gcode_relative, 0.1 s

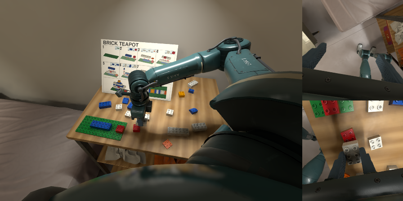R 377 -228 76, 0 0 -100, 69 -73 0, 31. L 452 362 297, 0 0 -100, 0 -100 0, 110. Base. Head -39 46. Camera 92 -51 545, 54 -44 -72, -63 -78 0

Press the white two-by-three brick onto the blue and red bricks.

T1 G91 G1 X12.0 Y16.1 Z2.3 A0.0 B0.1 C-0.4 S0.0
